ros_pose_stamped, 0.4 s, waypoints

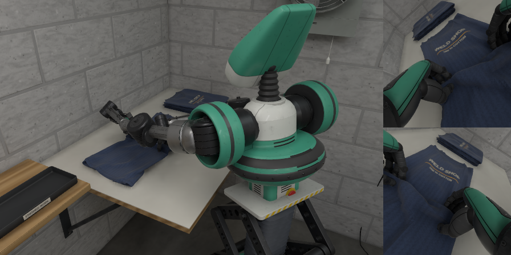R 537 153 819, 21 11 -97, 62 -78 5, 43, tips 15 16 124, 21 76 126, 4 74 125, -12 74 122, -27 72 109. L 671 238 820, -7 -8 -99, -48 87 -4, 0, tips 22 -44 120, 27 -59 126, 4 -58 125, -13 -55 123, -28 -55 109. Base. Camera -575 655 1563, 76 -45 -47, -51 -86 1
right_pose: {position: {x: 0.5366, y: 0.1528, z: 0.8191}, orientation: {x: -0.936, y: -0.331, z: -0.119, w: 0.017}}
right_gripper: {position: 0.0433}
right_thumb: {thumb_x: 0.0152, thumb_y: 0.0165, thumb_z: 0.1244}
right_index: {index_x: 0.0206, index_y: 0.0759, index_z: 0.1257}
right_middle: {middle_x: 0.0044, middle_y: 0.0736, middle_z: 0.1250}
right_ring: {ring_x: -0.0123, ring_y: 0.0742, ring_z: 0.1216}
right_little: {little_x: -0.0273, little_y: 0.0722, little_z: 0.1093}
left_pose: {position: {x: 0.6708, y: 0.2381, z: 0.8199}, orientation: {x: 0.248, y: -0.967, z: 0.032, w: 0.044}}
left_gripper: {position: 0.0000}
left_thumb: {thumb_x: 0.0217, thumb_y: -0.0442, thumb_z: 0.1199}
left_index: {index_x: 0.0274, index_y: -0.0590, index_z: 0.1258}
left_middle: {middle_x: 0.0039, middle_y: -0.0581, middle_z: 0.1250}
left_ring: {ring_x: -0.0128, ring_y: -0.0548, ring_z: 0.1226}
left_little: {little_x: -0.0276, little_y: -0.0548, little_z: 0.1093}
base: {forward: 0.0000, left: 0.0000, turn_left: 0.000}

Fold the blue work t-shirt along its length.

right_pose: {position: {x: 0.5378, y: 0.1521, z: 0.8167}, orientation: {x: -0.936, y: -0.331, z: -0.118, w: 0.018}}
right_gripper: {position: 0.0291}
right_thumb: {thumb_x: 0.0153, thumb_y: 0.0236, thumb_z: 0.1245}
right_index: {index_x: 0.0206, index_y: 0.0656, index_z: 0.1257}
right_middle: {middle_x: 0.0044, middle_y: 0.0671, middle_z: 0.1250}
right_ring: {ring_x: -0.0123, ring_y: 0.0666, ring_z: 0.1216}
right_little: {little_x: -0.0274, little_y: 0.0647, little_z: 0.1094}
left_pose: {position: {x: 0.6718, y: 0.2366, z: 0.8175}, orientation: {x: 0.249, y: -0.967, z: 0.032, w: 0.046}}
left_thumb: {thumb_x: 0.0207, thumb_y: -0.0718, thumb_z: 0.1050}
left_index: {index_x: 0.0195, index_y: -0.0338, index_z: 0.1148}
left_middle: {middle_x: 0.0048, middle_y: -0.0448, middle_z: 0.1193}
left_ring: {ring_x: -0.0129, ring_y: -0.0501, ring_z: 0.1214}
left_little: {little_x: -0.0273, little_y: -0.0527, little_z: 0.1093}
base: {forward: -0.0001, left: 0.0002, turn_left: -0.001}
